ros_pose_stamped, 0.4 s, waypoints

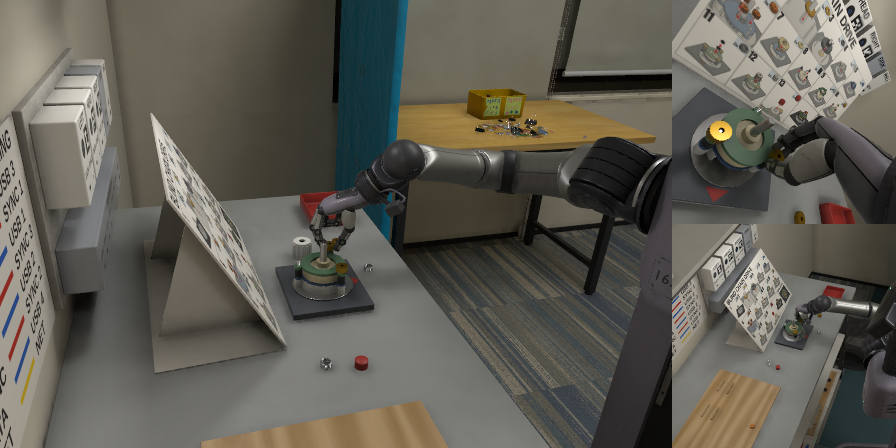R 369 -477 74, 9 -8 -99, 76 -64 12, 11, tips 14 28 104, 20 51 105, 4 51 105, -8 34 51. Base. Camera 872 263 546, -51 -74 -43, -83 56 4
pose: {position: {x: 0.3687, y: -0.4770, z: 0.0740}, orientation: {x: 0.906, y: 0.418, z: 0.023, w: 0.054}}
gripper: {position: 0.0106}
thumb: {thumb_x: 0.0137, thumb_y: 0.0279, thumb_z: 0.1040}
index: {index_x: 0.0195, index_y: 0.0508, index_z: 0.1052}
middle: {middle_x: 0.0041, middle_y: 0.0514, middle_z: 0.1049}
ring: {ring_x: -0.0081, ring_y: 0.0340, ring_z: 0.0515}
base: {forward: 0.0000, left: 0.0000, turn_left: 0.000}

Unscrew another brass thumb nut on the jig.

pose: {position: {x: 0.3675, y: -0.4787, z: 0.0745}, orientation: {x: 0.659, y: 0.749, z: 0.048, w: 0.042}}
gripper: {position: 0.0000}
thumb: {thumb_x: 0.0150, thumb_y: 0.0467, thumb_z: 0.0965}
index: {index_x: 0.0179, index_y: 0.0400, index_z: 0.1014}
middle: {middle_x: 0.0042, middle_y: 0.0419, middle_z: 0.1009}
ring: {ring_x: -0.0081, ring_y: 0.0340, ring_z: 0.0488}
